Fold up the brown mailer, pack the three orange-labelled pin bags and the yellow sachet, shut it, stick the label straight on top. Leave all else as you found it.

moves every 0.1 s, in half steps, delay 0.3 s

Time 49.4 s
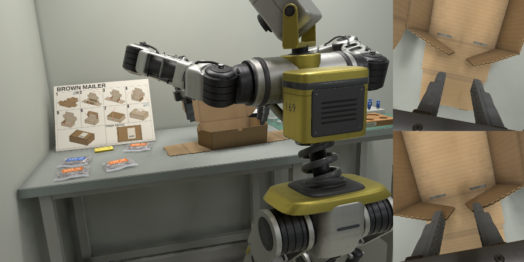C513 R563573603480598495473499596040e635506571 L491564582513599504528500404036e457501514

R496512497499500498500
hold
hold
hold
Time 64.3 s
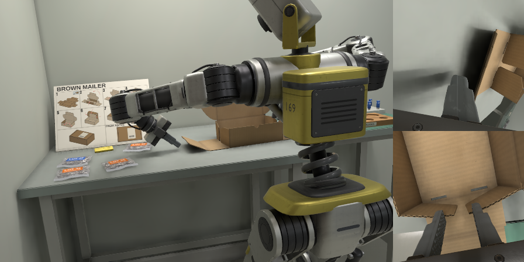C513 R580574608480598494473500596038e647507568 L477588578571567521564426518000e447535498

L515504506
L528508510e503498510
L531506510499500498500
L528498510500500496500
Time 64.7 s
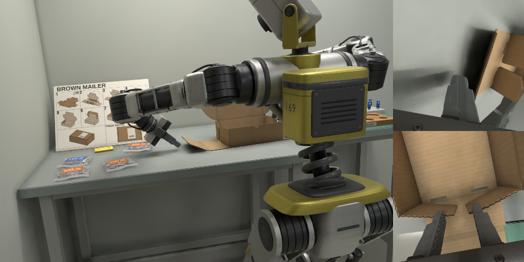C513 R580574608480598495473500596037e647507568 L478588579571567521564426518000e447535498

L527482508503500489500
L525468509506500485500
L531478510502500492500
L541498512498500501500
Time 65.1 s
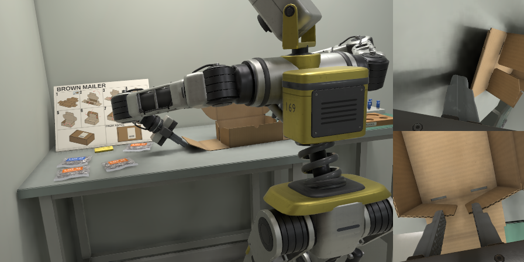C513 R580574608480598495473500596037e647507568 L485587581574564521561423518000e448535499

L546514513497500506500
L544518514498500505500
L539492513502500495500
L530460509504500486500e500494504
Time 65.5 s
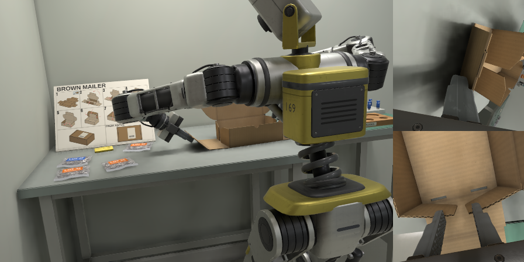C513 R580574608480598495473499596038e647507568 L492586583575563522560422518000e449535501

L535450510505500484500e500492504
L537458509505500484540e501500502
L519492505504500486540e503512501
L499524498503502489540e504520500
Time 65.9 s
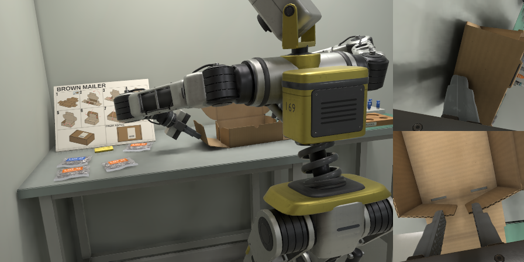C513 R580574608480598495473500596038e647507568 L500580585579557523555418516000e449535502

L497524499502502495527
L505512502499500498500
L508502502
hold
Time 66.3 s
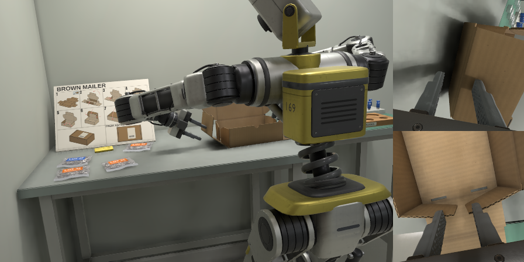C513 R580574608480598495473500596038e647507568 L501580586583550524548413514058e450537502

L503504501
hold
L505504502
L522502511
L539500522
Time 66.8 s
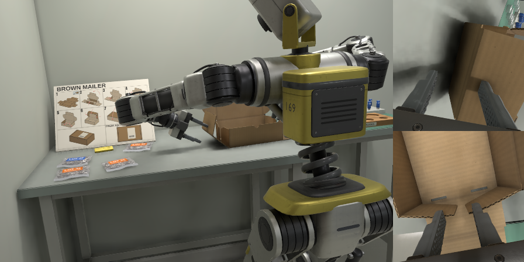C513 R580574608480598495473499596038e647507568 L502580586583550525548413514058e450537503

R499510498 L545492528
L543486529499500503500
L539480529498500505500
L537478530498500508500
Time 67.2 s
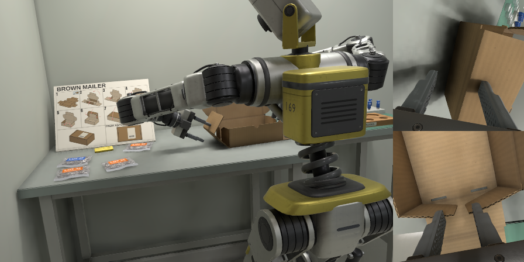C513 R580574608480598495473499596038e647507568 L507579588584549524547413514058e452538506

L538482527496498514500
L539488524495498519500e518460536
L534494520495498528500e518452533
L527502515495494537496
